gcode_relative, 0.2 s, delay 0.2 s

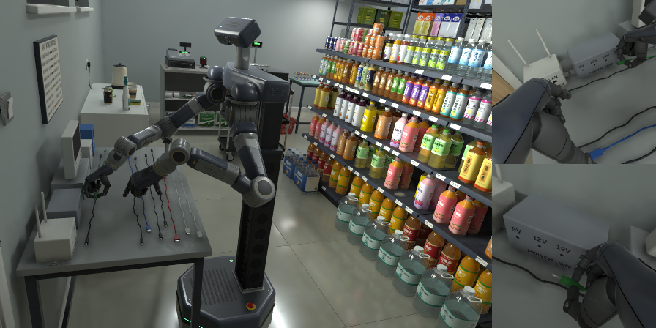R 609 83 45, 1 36 -93, 100 -2 0, 0, tips 18 38 106, 20 58 107, 6 44 63, -10 41 57, -22 41 51. L 441 274 157, 0 -35 -94, -100 -1 0, 72, tips 15 12 123, 15 -106 124, 6 -44 74, -10 -40 66, -21 -39 60. Base. Camera 491 1434 752, -32 -87 -37, -95 30 10

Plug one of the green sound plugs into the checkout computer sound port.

T1 G91 G1 X-12.7 Y-30.7 Z11.6 A-0.3 B0.5 C-8.1 S0.0
T1 M100 (thumb) 0.8 0.9 -1.6
T1 M100 (index) 0.7 -0.3 -1.1
T2 G91 G1 X0.0 Y0.0 Z0.0 A0.0 B0.0 C0.0 S71.7
